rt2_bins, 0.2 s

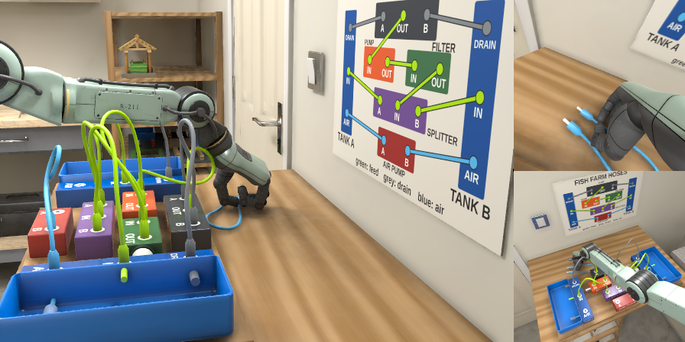R 851 257 0, -9 28 -95, 99 -5 -10, 0, tips 22 44 128, 25 65 131, 8 53 89, -14 48 79. Base. Camera 635 -834 371, 22 94 -25, 97 -23 0

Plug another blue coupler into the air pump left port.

0 128 128 128 128 128 128 255 128 130 128 129 126 127 128 128 128 128 128 128 128 128 128
